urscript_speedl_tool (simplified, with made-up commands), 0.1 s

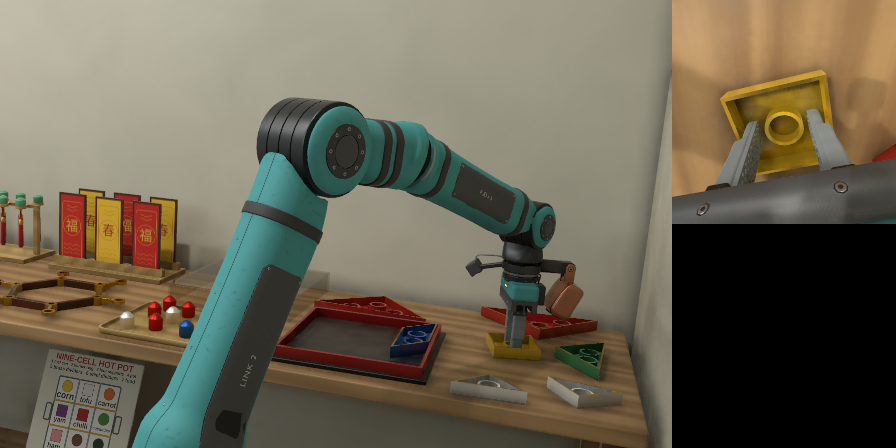R 357 449 1376, 0 100 0, 3 0 100, 44. Camera 468, 1 18 98, 100 -7 0

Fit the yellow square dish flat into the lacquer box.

speedl(in_tool([0.000, 0.003, 0.003, 0.00, 0.00, 0.00]), a=5)
rq_move(164)
